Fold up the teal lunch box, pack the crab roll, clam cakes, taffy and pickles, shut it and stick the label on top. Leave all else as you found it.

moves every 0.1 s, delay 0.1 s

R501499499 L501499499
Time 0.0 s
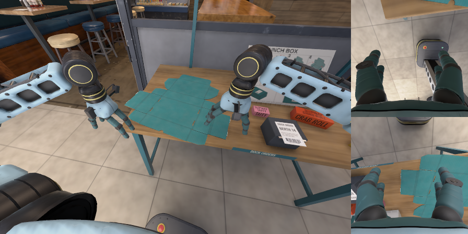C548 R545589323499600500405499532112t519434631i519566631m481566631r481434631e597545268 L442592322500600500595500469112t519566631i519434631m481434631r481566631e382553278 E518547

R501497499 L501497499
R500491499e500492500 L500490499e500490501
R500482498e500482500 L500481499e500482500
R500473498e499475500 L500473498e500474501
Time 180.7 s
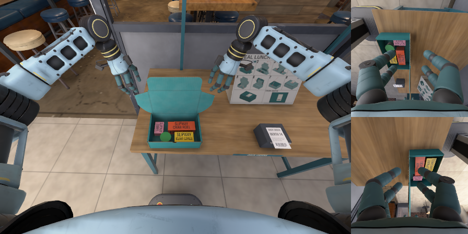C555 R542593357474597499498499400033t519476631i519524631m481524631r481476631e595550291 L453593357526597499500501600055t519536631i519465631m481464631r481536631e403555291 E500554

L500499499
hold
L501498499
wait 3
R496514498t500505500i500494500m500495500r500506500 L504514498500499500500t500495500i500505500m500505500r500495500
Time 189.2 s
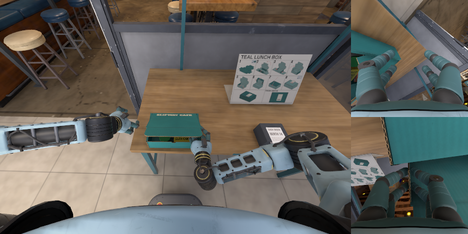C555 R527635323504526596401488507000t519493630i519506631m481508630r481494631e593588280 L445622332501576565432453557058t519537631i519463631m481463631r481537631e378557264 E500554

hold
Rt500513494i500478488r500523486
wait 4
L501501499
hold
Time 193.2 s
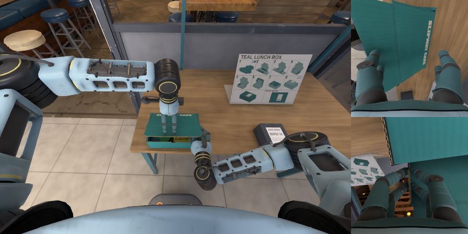C555 R527635323503526596401488507000t518493630i519506631m481508630r481495631e593588280 L494606326500598517502483598112t519566631i519434631m481434631r481566631e419543299 E500554

Rt500499500i500501500m500501500r500499500 L499505495500499500500
R499499498t500497500i500503500m500503500r500497500
R499498493500498496500t500496500i500505500m500505500r500495500
R498497486500497493500t500489500i500513500m500512500r500486499 L500501498
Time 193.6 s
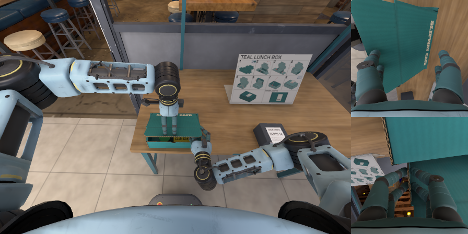C555 R527635323504526596401488507001t518490631i519508631m481510631r481492632e593588280 L493608325500598517501483598112t519566631i519434631m481434631r481566631e419544299 E500554

R498494477500497492500t500489500i500511500m500508500r500488499e504507491
R500492471500498495500t500491499i500507500r500492499e508511484
R508491471500499497500t500499500r500498500e516509478 L499501498
R519492477499499499500t500502500e525502474
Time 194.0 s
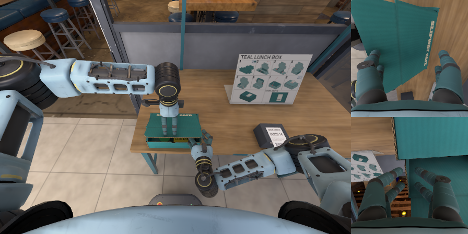C555 R527633316502526596400495504024t518478631i519518631m481519631r481481631e594590278 L494608324500599517501483599112t519566631i519434631m481434631r481566631e420544299 E500554

R535494494497499500500e541485470 L500501498i500500499
R547497513494497501500t500502500e549466470 L500502498
R542500540488495504500e546453479 L500506495501500500500
R530503561482493506500e533450491 L500513490503500500500i500499500
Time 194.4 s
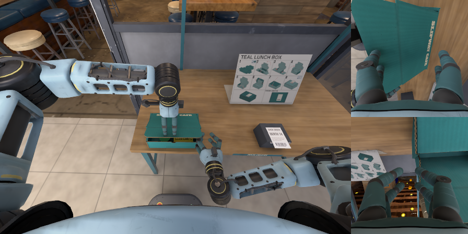C555 R536631313501530595400496502022t518480631i519519631m481519631r481481631e606586269 L494609324500599517501483599112t519566631i519435631m481434631r481566631e419544299 E500554

R518504574477492508500e519455502 L499523485505500500500
R512504579475492509500e508462511 L499531481507500500500
R504504580474492510500e496469523 L498540480507500500500m500499500
R494504580473492511500e482474537 L499545481506501499500
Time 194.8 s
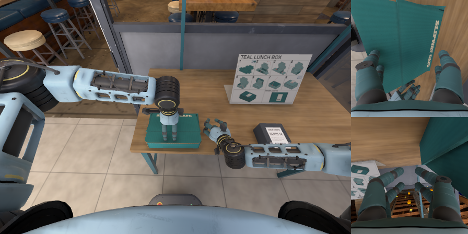C555 R545634336490551585401488496021t518481631i519519631m481519631r481481631e614571268 L493615320500598522501478598112t519566631i519434631m481434631r481566631e419547299 E500554

R481504577473492510500e466474551 L499546485505501499500
R470504573473493509500 L499542489504500499500
R458502563473493508500e438481559 L499534493503500500500m500499499
R448500553472493508500e430501550 L499527496
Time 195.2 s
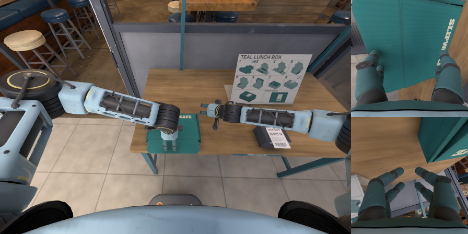C555 R541638362476573563404475493021t518481631i519519631m481519631r481481631e605562282 L493631315500596528501472596112t519566631i519434631m481434632r481566631e420554300 E500554

R437498526471493509500 L499522498m500499499
R429499497469493509500 L499520500502500500500
R432500476472493508500 L499518502504500500500
R442502469476494506500 L499516503505500500500
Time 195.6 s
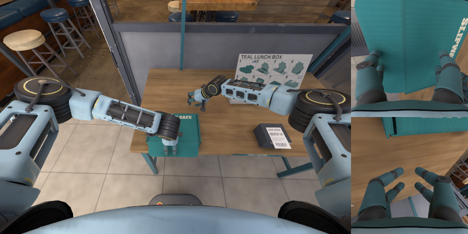C555 R522638374465587534407464497021t518481631i519519631m481519631r481481631e583563296 L494639314500596529501471596112t519566631i519434631m481435631r481566631e422558300 E500554

R458505473483496504500 L499511497508500500500
R474509481489498503500 L499506487512500500500m500499500
R486513488 L499501481513500500500i500501500
R494515492 L500497481512500500500
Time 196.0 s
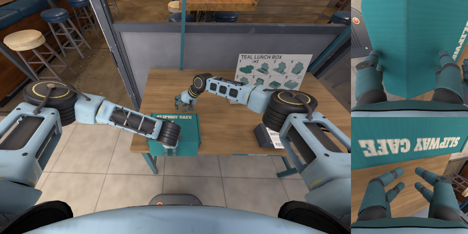C555 R506640365458590511409458500021t518481631i519519631m481519631r481481631e572567299 L494643314500593536501464593112t519566631i519433631m481433630r481566631e424560300 E500554

R498512495 L500496486509500500500
Lm500501501
R499503498 Li500502501
Lm500502501
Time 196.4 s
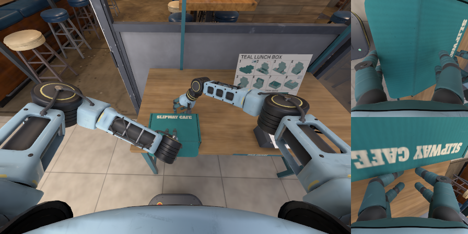C555 R504644363458590509410457501021t518481631i519519631m481519631r481481631e570570299 L493642309500589546501454589112t519566631i519433630m481432630r481566631e426562300 E500554

R500500498500500500500 Li500502501
R500500498 L500499499i500502501
Rt500499501 Lm500502500
hold
L500500500503500500500
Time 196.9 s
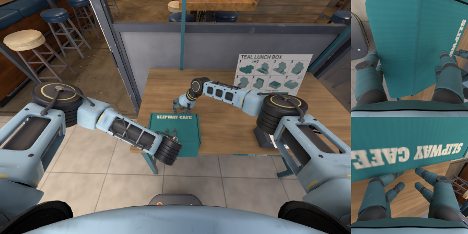C555 R504644363458590509410457501022t518481631i519519631m481519631r481481631e569570299 L493642309500588547501453588112t519566631i519434631m481433631r481566631e426562300 E500554

Rt501500500 L500499502509501500500m500502501
L500498505513501499500i500502501
L500496510512501499500
L500494515
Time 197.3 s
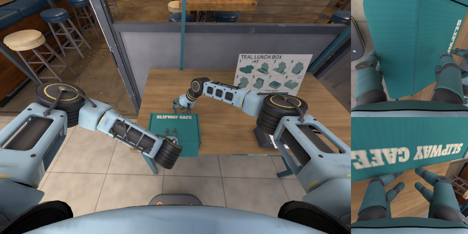C555 R504644363458590509410457501022t519481632i519519631m481519631r481481631e569570299 L493641310501585553502447585112t519566631i519432630m481432630r481566631e427562300 E500554

L501491519504500500500i500506503m500506503
Rt500501499 L501488521i500508503m500508503
L501485522i500510504m500510504
Ri500501500 L501484520i500511504m500511504
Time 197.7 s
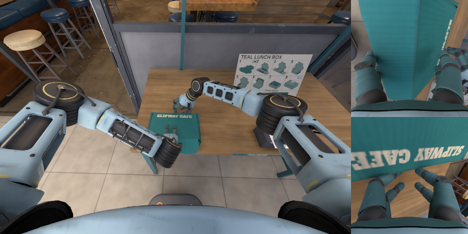C555 R504644364458590509410457500023t519480631i519519631m481519631r481481631e569570299 L494639314501582558502442582112t519566631i519428629m481428629r481566631e427560301 E500554

L501483518500499499500i500510504m500510504
Rt500501500 L501483516499499500500i500509503m500509503
L501484516497499500500i500507503m500507503
Rt500502500i500501500 L501486515497500500500
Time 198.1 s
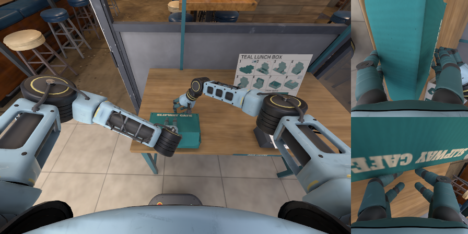C555 R504644363458590509410457500022t519480631i519519631m481519631r481481631e569570299 L494634320501582557502443582112t519566631i519435632m481435631r481566631e425557300 E500554

L501491510498500499500
L500495505i500503501m500503501
Ri500501500 Li500502501m500502501
Li500501500m500501500
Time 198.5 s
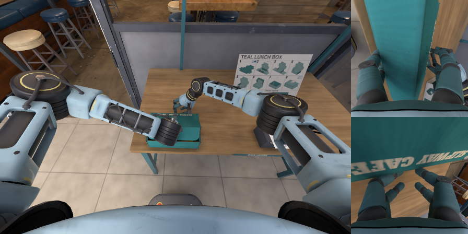C555 R504644363458590509410457500022t518481631i519519631m481519631r481481631e569570299 L494630324501584554502446584112t519566631i519438633m481437633r481566631e423554300 E500554

hold
Ri500501500 Lt500498500i500500499m500500499r500497501
L500499502499500500500t500488500i500498499m500498499r500487500
Rt501501500 L500499505498501500500i500498499r500488500
L500500508497501500500t500490499m500499500r500489499
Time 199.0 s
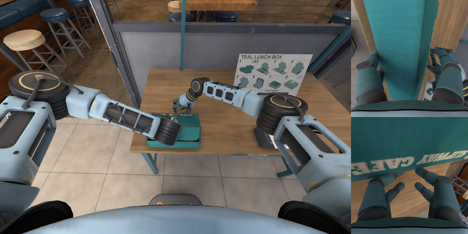C555 R504644363458590509410457500022t518481631i519519631m481519631r481481631e569570299 L494630324501584554502446584111t519562632i519435631m481435631r481563632e423554300 E500554

L500501510496501500500t500500501i500511503m500512503r500496502
L500502510495501500500
L500502510495500500500
L500503508494500500500i500507502m500507502e500499500
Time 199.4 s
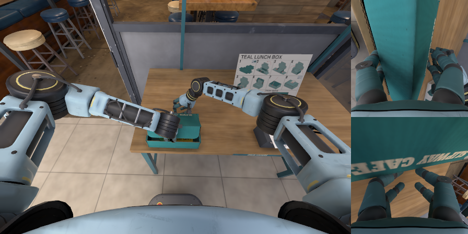C555 R504644363458590509410457500022t519481631i519519631m481519631r481481631e569570299 L494631327502587550503450587102t519556632i519438632m481438632r481553633e422554300 E500554

L500504506493500500500e503497501
Re498498501 L500505505491500500500t500497500i500508501m500508501r500496500e502499501
Rt500502500 L500505504488500500500t500496500i500509501m500509501r500494500
L500505504487500500500t500496500m500508501
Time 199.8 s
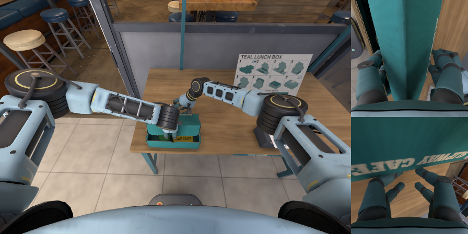C555 R504644363458590509410457501023t519481631i519520631m481519631r481481631e570570299 L494632330501591542504457590097t519556633i519443633m481443633r481553634e423553300 E500554

L500505503486500500500t500495500i500509501m500509501r500494500
L500505502486500500500t500495500i500510500m500510500r500492500
L500506501485500500500t500495501i500511501m500511501r500489501
Rt500501499 L500508499484500500500t500494500i500508500m500508500r500488501
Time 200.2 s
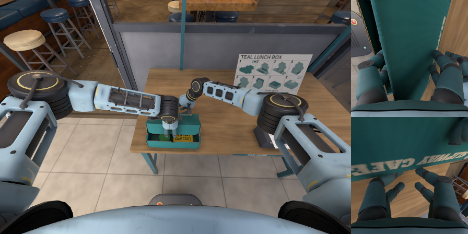C555 R504644363458590509410457501022t519481631i519520631m481519631r481481631e569569299 L494634331501596528504471596086t519552632i519449634m481450634r481552633e423554300 E500554

L500509497483500501500i500505500m500505500
L499510497486500501500t499500500i500498500m500498500r500498501
Rt500501500i500499500 L499510498489500501500i500497500
hold
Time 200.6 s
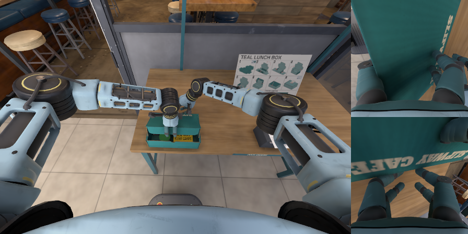C555 R504644364457590509410457500022t519481631i519519631m481519631r481481631e569570300 L494635331501599515504485599085t519553632i519452633m481452633r481552632e425556301 E500554

Lt500498501
Rt500501500
hold
L499506501494500500500
Ri500501500 L499508501491500500500
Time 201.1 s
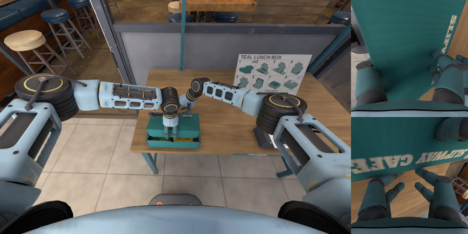C555 R504644364457590509410457500022t518481631i519519631m481519631r481481631e569570300 L494635330501599513504487599091t519554632i519447633m481447633r481554632e425556301 E500554

L499509501489500501500
L499509501490500501500
Lt500497501i500506501m500506501r500494501
Lt500496501i500507501m500508501r500492502
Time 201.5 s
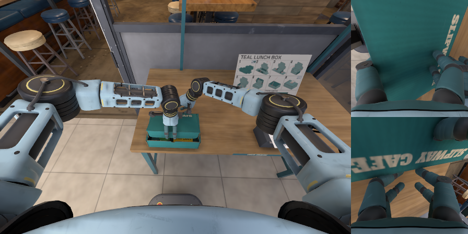C555 R504644364458590509410457500022t518481631i519519631m481519631r481481631e569570300 L494635330501600508504492600092t519554632i519446633m481446633r481554632e425557302 E500554

Lt500494501i500509501m500509501r500490502
Rt501500499i500500501 Lt500493501i500510501m500511501r500488502
Lt500493501i500511501m500512501r500487502
Lt500492501i500512501m500513501r500486502
